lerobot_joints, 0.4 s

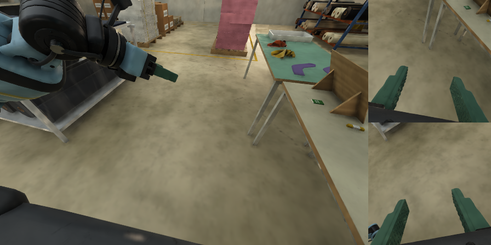R joints 78 66 -10 109 -74 90 -14, 469 -336 402, 44 62 -64, 81 -58 0, 60. L joints 110 51 -58 124 -105 69 35, 510 128 388, 63 -53 -57, -64 -77 1, 60. Torso joints 432. Base. Camera 181 15 544, 70 13 -71, 18 -98 0
{"right_j1.pos": 78.2, "right_j2.pos": 65.5, "right_j3.pos": -10.0, "right_j4.pos": 109.1, "right_j5.pos": -73.7, "right_j6.pos": 90.4, "right_j7.pos": -13.6, "right_grip.pos": 55, "left_j1.pos": 110.4, "left_j2.pos": 51.4, "left_j3.pos": -57.6, "left_j4.pos": 124.2, "left_j5.pos": -104.8, "left_j6.pos": 69.2, "left_j7.pos": 34.7, "left_grip.pos": 54, "t1.pos": 431.6, "forward.pos": 0.0, "left.pos": 0.0, "turn_left.pos": 0.0}

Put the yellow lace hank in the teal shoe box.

{"right_j1.pos": 77.9, "right_j2.pos": 65.8, "right_j3.pos": -9.7, "right_j4.pos": 109.2, "right_j5.pos": -73.5, "right_j6.pos": 90.3, "right_j7.pos": -13.6, "right_grip.pos": 55, "left_j1.pos": 110.5, "left_j2.pos": 51.4, "left_j3.pos": -57.6, "left_j4.pos": 124.5, "left_j5.pos": -104.9, "left_j6.pos": 69.3, "left_j7.pos": 35.0, "left_grip.pos": 54, "t1.pos": 431.7, "forward.pos": 22.0, "left.pos": 10.9, "turn_left.pos": -1.6}
